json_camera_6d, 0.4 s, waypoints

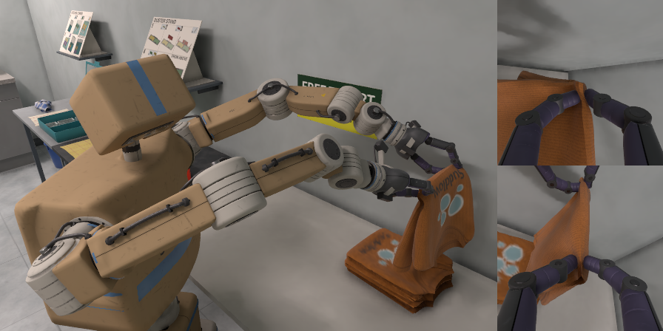R 381 60 854, 84 24 48, 53 -21 -82, 3, tips 0 -10 144, 0 9 144. L 505 5 950, 84 52 -12, 28 -62 -73, 1, tips 0 11 145, 0 -7 143. Base. Camera 1579, -5 -90 -44
{"right": {"position": [0.381, 0.060, 0.854], "rotation": [0.090, -0.948, 0.304, 0.529, -0.213, -0.821], "gripper": 0.003, "thumb": [0.000, -0.010, 0.144], "index": [0.000, 0.009, 0.144]}, "left": {"position": [0.505, 0.005, 0.950], "rotation": [0.458, -0.581, 0.673, 0.282, -0.623, -0.730], "gripper": 0.001, "thumb": [0.000, 0.011, 0.145], "index": [0.000, -0.007, 0.143]}, "base": [0.000, 0.000, 0.000]}

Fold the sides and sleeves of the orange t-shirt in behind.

{"right": {"position": [0.399, 0.077, 0.837], "rotation": [0.078, -0.945, 0.317, 0.519, -0.233, -0.822], "gripper": 0.000, "thumb": [0.000, 0.014, 0.130], "index": [0.000, -0.024, 0.123]}, "left": {"position": [0.525, 0.022, 0.934], "rotation": [0.451, -0.565, 0.691, 0.242, -0.668, -0.704], "gripper": 0.000, "thumb": [0.000, -0.014, 0.131], "index": [0.000, 0.025, 0.123]}, "base": [0.000, 0.000, 0.000]}
